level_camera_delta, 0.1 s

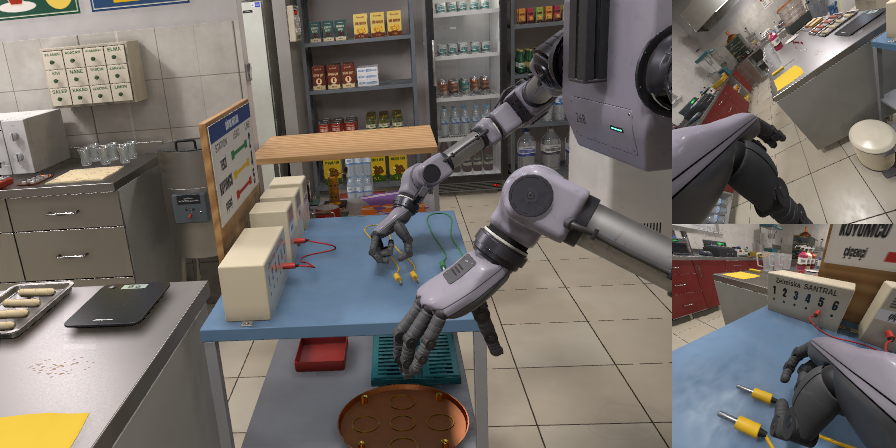R 90 564 1438, 11 88 -45, -99 6 -12, 11, tips 16 29 108, 23 65 110, 5 44 74, -11 40 66, -27 37 59. L 108 410 724, 0 100 0, 100 0 9, 96, tips 15 12 123, 26 -105 124, 5 -106 125, -16 -106 122, -40 -102 103. Base. Camera 596, -3 30 95, 100 9 0

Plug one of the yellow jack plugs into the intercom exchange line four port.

R499514483499500500501t499500500i500500500m500500500r500500500l500500500 L500500500 B500500500
